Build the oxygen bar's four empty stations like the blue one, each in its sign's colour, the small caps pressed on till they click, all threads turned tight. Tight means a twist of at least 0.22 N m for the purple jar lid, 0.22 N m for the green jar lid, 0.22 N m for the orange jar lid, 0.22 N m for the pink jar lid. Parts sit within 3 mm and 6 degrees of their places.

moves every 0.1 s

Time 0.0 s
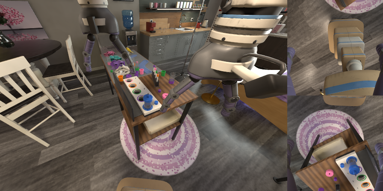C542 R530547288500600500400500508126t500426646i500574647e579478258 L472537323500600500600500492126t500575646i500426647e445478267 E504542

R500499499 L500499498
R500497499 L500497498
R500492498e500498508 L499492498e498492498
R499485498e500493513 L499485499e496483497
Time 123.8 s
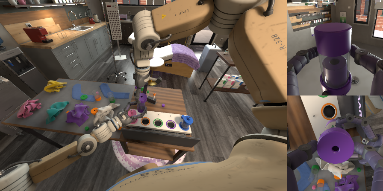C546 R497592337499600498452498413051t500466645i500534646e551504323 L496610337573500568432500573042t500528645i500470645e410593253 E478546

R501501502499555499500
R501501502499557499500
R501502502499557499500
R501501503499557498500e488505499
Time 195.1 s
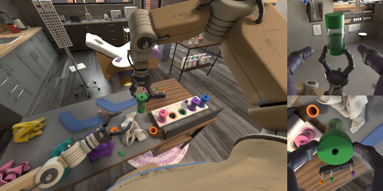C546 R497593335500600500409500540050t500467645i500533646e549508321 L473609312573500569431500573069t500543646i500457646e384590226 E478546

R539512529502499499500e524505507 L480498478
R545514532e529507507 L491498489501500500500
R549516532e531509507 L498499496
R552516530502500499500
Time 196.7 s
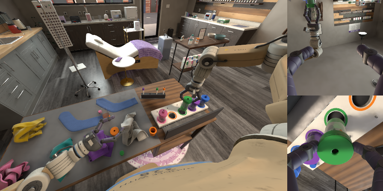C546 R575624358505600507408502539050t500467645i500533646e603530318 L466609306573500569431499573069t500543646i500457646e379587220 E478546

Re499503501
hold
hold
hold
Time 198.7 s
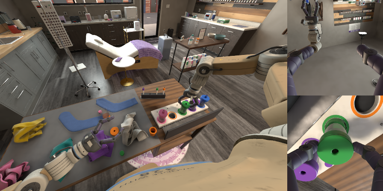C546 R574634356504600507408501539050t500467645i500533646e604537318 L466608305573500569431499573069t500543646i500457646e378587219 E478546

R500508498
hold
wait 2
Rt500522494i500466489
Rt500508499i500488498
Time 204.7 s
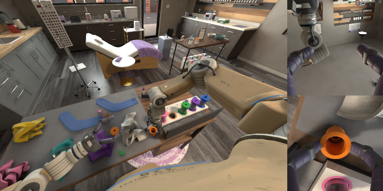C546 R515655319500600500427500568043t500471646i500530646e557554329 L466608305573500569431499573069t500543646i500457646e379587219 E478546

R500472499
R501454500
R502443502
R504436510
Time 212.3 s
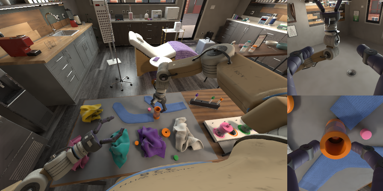C546 R524641352500600500427500568049t500468646i500533646e565542331 L466608305573500569431499573069t500543646i500457646e379587219 E478546

Ri500504500
Rt500497500
R500499499
R500503499t500501500
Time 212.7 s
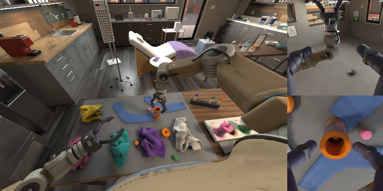C546 R524641352500600500427500568058t500462646i500537646e565542331 L466608305573500569431499573069t500543646i500457646e379587219 E478546

R500508499e494505500
R501511499e493505500
R501509499t500505500i500495500
R500505499
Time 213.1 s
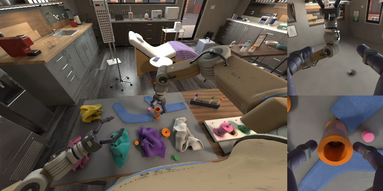C546 R524646352500600499427500568056t500464646i500536646e563544330 L466608305573500569431499573069t500543646i500457646e379587219 E478546

Rt500505500
Rt500505500i500495500
Rt500500501i500495500
Rt500503499i500495499
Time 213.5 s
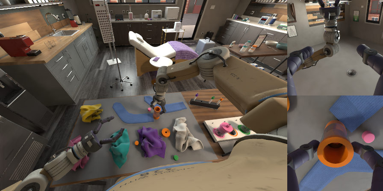C546 R524646352500600500427500568048t500467646i500531647e563544331 L466608305573500569431499573069t500543646i500457646e379587219 E478546

Rt500512497i500483496
Rt500520494i500473491
Rt500522493i500470489
Rt500522493i500469489
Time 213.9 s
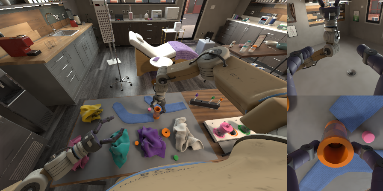C546 R524647352500600500427500568044t500470645i500530646e563544330 L466608305573500569431499573069t500543646i500457646e379587219 E478546

hold
hold
R499486497501498500500
R495472495500493500500
R486458489500481500500
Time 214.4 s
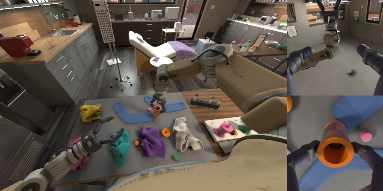C546 R523641351500600500424500565044t500470645i500530646e564541330 L466608305573500569431499573069t500543646i500457646e379587219 E478546

R476451483500469500500 L501499500
R469447478500460500500 L506499505
R466449477499456499500e474461492 L513499512
R465451476499455499500e470462489 L522499521
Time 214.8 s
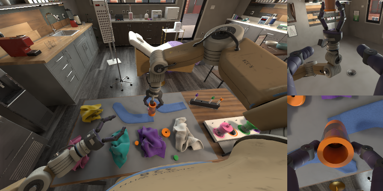C546 R512621344500600500402500519044t500470645i500530646e558526329 L469608308573500568432499573069t500543646i500457646e381588222 E478546

R465451476499454500500e471463486 L529499527
R468454477499456500500 L533499530500501500500
R471458478499460500500 L534500531
R477467483500469500500 L533499530
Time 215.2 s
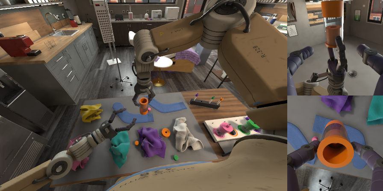C546 R499604335500600500407500463043t500470645i500530646e547512322 L480608319574499568432500574069t500543646i500457646e392593234 E478546

R485477488500479500500 L530499528499500501500
R493488494499490500500 L523500521
R498495497 L516499515
R500499499500500500500 L509499507
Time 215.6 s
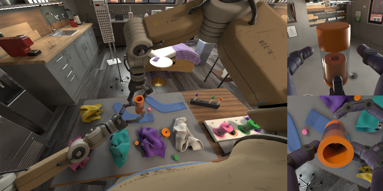C546 R493597331501600499420500440043t500470645i500530646e543508319 L491609329574500567433500574069t500543646i500457646e402594243 E478546

R501499498
R501499498500500500500 L500499498500500500500
L500499498
hold
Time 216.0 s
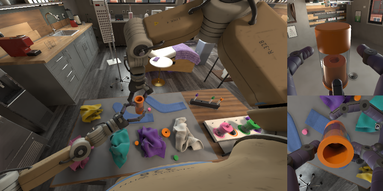C546 R493597331501600499420500440043t500470645i500530646e544508320 L492609331574500567433500574069t500543646i500457646e402594244 E478546

hold
hold
Lt500497500i500505500
L500498499t500489499i500516498
L500498499499500500500t500495500i500505500
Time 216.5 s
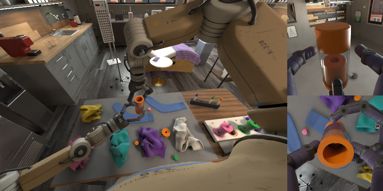C546 R493597331501600499420500440043t500470645i500530646e544508320 L492609331574500567433500574055t500537645i500466646e402594244 E478546

Lt500495500i500505500
Lt500496501i500504501
Li500504500
Lt500495500i500505500
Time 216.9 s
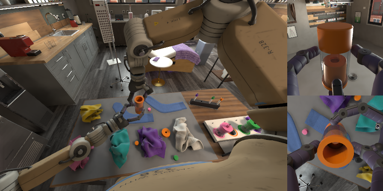C546 R493597331501600499420500440043t500470645i500530646e544508320 L492609331574501567433501574048t500533646i500468646e402594244 E478546

Lt500495500i500499500
Lt500490498i500516497
Lt500479493i500532489
Lt500471489i500544480
Lt500472489
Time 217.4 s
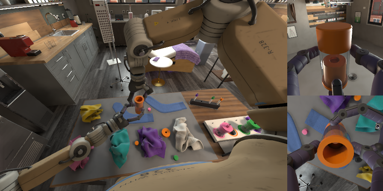C546 R493597331501600499420500440044t500470645i500530646e544508320 L492609331574501567433501574043t500529646i500470646e402594244 E478546

Lt500471489i500544480
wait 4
L501498499
hold
hold
Rt500516496i500476493
Rt500506499i500492499
Rt500499500i500501500
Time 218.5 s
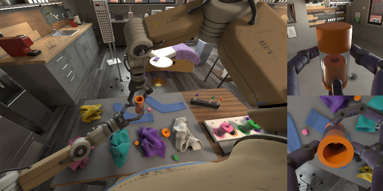C546 R493597331501600499420500440045t500469646i500531646e544508320 L492609331574501568432501574043t500529646i500470646e402594244 E478546

Rt500497500i500503500
Rt500495500i500504500
Rt500493500i500506500
hold
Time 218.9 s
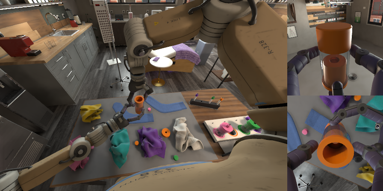C546 R493597331501600499420500440056t500463646i500536647e544508320 L492609331574501567433501574042t500529646i500470646e402594244 E478546

hold
R501497499
R500486499
R502475498500498500500t500495500i500505500
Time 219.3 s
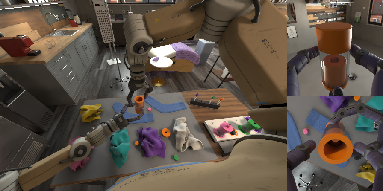C546 R493593331500600499420500440060t500461646i500538646e544507319 L492609331574501567433501574042t500529646i500470646e402594244 E478546

R511470495500491500500
R521476492500482500500
R532505490500473500500e527494502
R540535488500465500500
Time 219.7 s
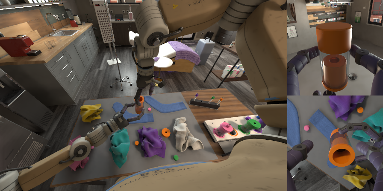C546 R503590329500600500442500419069t500457646i500542646e552501318 L492608331574501567433501574042t500529646i500470646e402594244 E478546

R541551488500464500500
R539554488500465500500
R539555487500465500500
R538554487500466500500e522538516 L500498498
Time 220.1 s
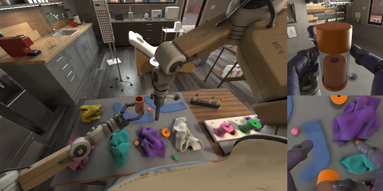C546 R519613324500600500489500401070t500457646i500543646e563511324 L492608331574501567433501574042t500529646i500470646e402594244 E478546

R538556487500466500500e526549516
R537556488500467500500e530556513
R533554489500470500500e528558507
R527550491501475500500e525551502
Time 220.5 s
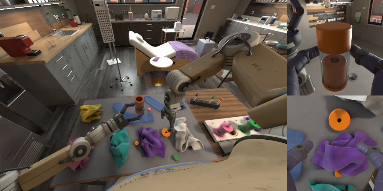C546 R532634320500600499529499404070t500457646i500543646e574533329 L492608331574501567433501574042t500529646i500470646e402594244 E478546

R518541493501483500500
R510528496501491500500
R503514498
hold
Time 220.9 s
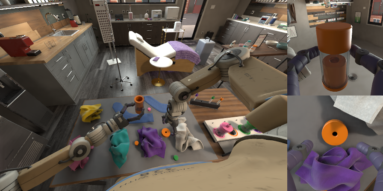C546 R538648319501600500544500410070t500457646i500543646e578544329 L492608331574501567433501574042t500529646i500470646e402593244 E478546

hold
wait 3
R498498499
hold
R499498499500499500500
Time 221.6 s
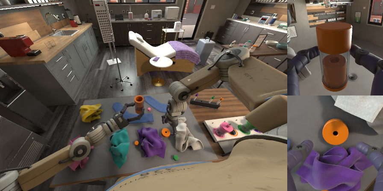C546 R537648319500600500544500410070t500457646i500543646e578544329 L492608331574501567433501574042t500529646i500470646e402593244 E478546

hold
hold
R499508498
R499519498e499519499
